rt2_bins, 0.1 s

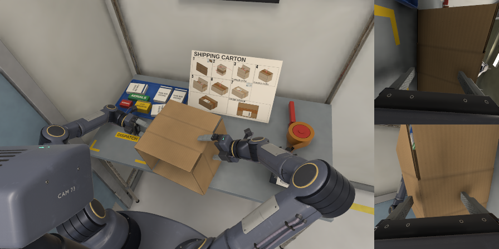R 467 -78 1010, 14 84 -52, -9 -52 -85, 110. L 514 219 944, -15 -97 -18, -3 -18 98, 99. Base. Camera -8 -233 1832, 55 27 -79, 31 -94 -10

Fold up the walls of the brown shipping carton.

0 127 120 128 142 126 128 0 126 118 129 121 129 128 26 128 128 128
